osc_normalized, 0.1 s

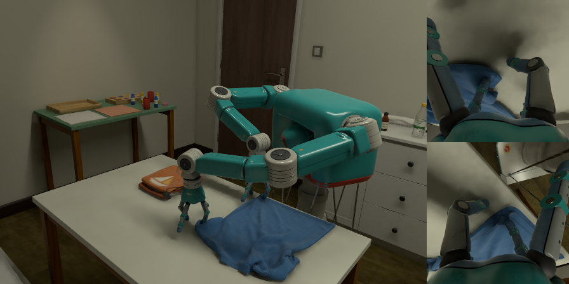R 282 25 17, -3 6 -100, -51 86 7, 42, tips 0 -28 123, 94 0 110, 0 28 123, -96 0 108. L 571 139 19, -5 5 -100, 71 -70 -8, 42, tips 0 28 123, 96 0 108, 0 -28 123, -92 0 112. Base. Camera 844 1116 655, -30 -89 -33, -95 31 3

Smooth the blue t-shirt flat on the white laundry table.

[-0.001, -0.002, -0.007, 0.000, 0.000, 0.000, 0.34, 0.000, 0.000, 0.000, 0.000, 0.000, 0.000, 0.000, 0.000, 0.000, 0.000, 0.000, 0.000, -0.001, 0.002, -0.011, 0.000, 0.000, 0.000, 0.34, 0.000, 0.000, 0.000, 0.000, 0.000, 0.000, 0.000, 0.000, 0.000, 0.000, 0.000, 0.000, 0.000, 0.000, 0.000]
